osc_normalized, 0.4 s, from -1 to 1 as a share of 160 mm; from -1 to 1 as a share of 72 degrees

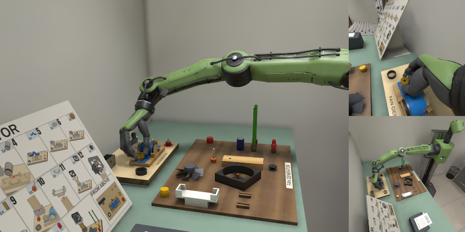R 339 -734 60, 23 40 -89, 87 -50 0, 18, tips 14 29 124, 24 65 125, 6 61 124, -10 42 56. Base. Camera 1083 -176 428, -83 -48 -27, -49 87 -3

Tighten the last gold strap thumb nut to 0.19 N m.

[0.012, 0.003, 0.004, -0.077, 0.036, 0.090, 0.34, -0.001, -0.032, 0.000, 0.001, 0.033, 0.001, 0.001, 0.057, 0.006, 0.000, -0.011, 0.042, 0.000, 0.000, 0.000]
